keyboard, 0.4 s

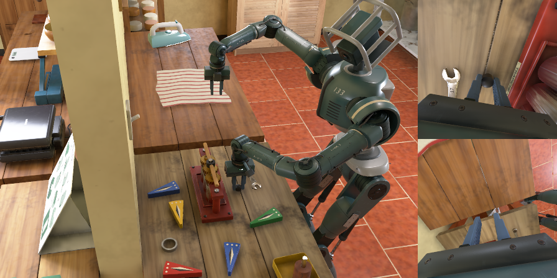R 43 1049 1831, -1 100 0, 100 1 5, 28. L 129 1245 1413, 0 100 -1, -98 0 -18, 25. Base. Camera 1269, 0 58 81, 100 -1 0

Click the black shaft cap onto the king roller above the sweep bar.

L> a12 r79 s1 x25
